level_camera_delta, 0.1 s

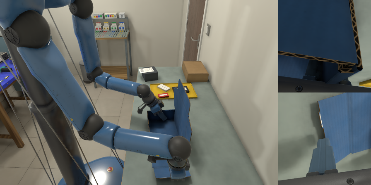R 117 683 423, 3 98 20, -4 -20 98, 0. L 123 720 819, 53 85 2, -4 0 100, 14. Base. Camera 745, -2 55 83, 100 3 0

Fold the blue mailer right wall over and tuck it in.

R502523485501500499500 L502511502500499497498
